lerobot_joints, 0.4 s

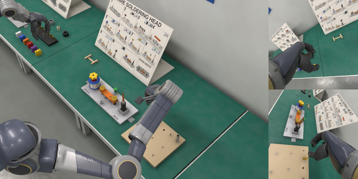R joints 41 73 -62 60 90 -81 -52, 602 -220 108, 0 2 -100, 43 90 2, 28, tips 15 25 124, 23 69 126, 7 68 125, -10 40 66, -21 39 59. L joints 84 102 -83 103 81 -64 39, 481 398 193, 0 -1 -100, -97 -26 1, 48, tips 15 -15 124, 24 -78 125, 6 -78 125, -10 -40 66, -21 -39 60. Torso joints 507. Base. Camera 10 -756 1097, 45 49 -74, 73 -68 0
{"right_j1.pos": 40.5, "right_j2.pos": 73.0, "right_j3.pos": -61.6, "right_j4.pos": 60.2, "right_j5.pos": 90.3, "right_j6.pos": -80.7, "right_j7.pos": -51.7, "right_grip.pos": 29, "right_thumb_x.pos": 15.4, "right_thumb_y.pos": 25.5, "right_thumb_z.pos": 124.3, "right_index_x.pos": 23.4, "right_index_y.pos": 68.7, "right_index_z.pos": 125.6, "right_middle_x.pos": 6.7, "right_middle_y.pos": 68.0, "right_middle_z.pos": 125.2, "right_ring_x.pos": -9.6, "right_ring_y.pos": 40.4, "right_ring_z.pos": 65.7, "right_little_x.pos": -21.4, "right_little_y.pos": 38.9, "right_little_z.pos": 59.2, "left_j1.pos": 84.2, "left_j2.pos": 101.9, "left_j3.pos": -83.5, "left_j4.pos": 102.9, "left_j5.pos": 80.9, "left_j6.pos": -63.7, "left_j7.pos": 39.4, "left_grip.pos": 50, "left_thumb_x.pos": 14.8, "left_thumb_y.pos": -15.0, "left_thumb_z.pos": 124.5, "left_index_x.pos": 23.7, "left_index_y.pos": -78.0, "left_index_z.pos": 125.0, "left_middle_x.pos": 6.3, "left_middle_y.pos": -78.4, "left_middle_z.pos": 124.9, "left_ring_x.pos": -9.8, "left_ring_y.pos": -39.8, "left_ring_z.pos": 66.5, "left_little_x.pos": -21.1, "left_little_y.pos": -38.8, "left_little_z.pos": 59.6, "t1.pos": 507.3, "forward.pos": 0.0, "left.pos": 0.0, "turn_left.pos": 0.0}

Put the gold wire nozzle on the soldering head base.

{"right_j1.pos": 42.4, "right_j2.pos": 73.5, "right_j3.pos": -61.7, "right_j4.pos": 55.9, "right_j5.pos": 91.3, "right_j6.pos": -82.4, "right_j7.pos": -57.3, "right_grip.pos": 29, "right_thumb_x.pos": 15.5, "right_thumb_y.pos": 26.0, "right_thumb_z.pos": 124.3, "right_index_x.pos": 23.4, "right_index_y.pos": 68.7, "right_index_z.pos": 125.6, "right_middle_x.pos": 6.7, "right_middle_y.pos": 68.0, "right_middle_z.pos": 125.2, "right_ring_x.pos": -9.6, "right_ring_y.pos": 40.3, "right_ring_z.pos": 65.5, "right_little_x.pos": -20.9, "right_little_y.pos": 38.9, "right_little_z.pos": 58.3, "left_j1.pos": 84.2, "left_j2.pos": 102.0, "left_j3.pos": -83.3, "left_j4.pos": 102.9, "left_j5.pos": 81.0, "left_j6.pos": -63.8, "left_j7.pos": 39.3, "left_grip.pos": 51, "left_thumb_x.pos": 14.9, "left_thumb_y.pos": -14.5, "left_thumb_z.pos": 124.1, "left_index_x.pos": 23.8, "left_index_y.pos": -77.6, "left_index_z.pos": 125.0, "left_middle_x.pos": 5.6, "left_middle_y.pos": -78.0, "left_middle_z.pos": 124.9, "left_ring_x.pos": -9.9, "left_ring_y.pos": -39.8, "left_ring_z.pos": 66.3, "left_little_x.pos": -20.9, "left_little_y.pos": -38.7, "left_little_z.pos": 59.7, "t1.pos": 506.4, "forward.pos": 0.0, "left.pos": 0.0, "turn_left.pos": 0.0}
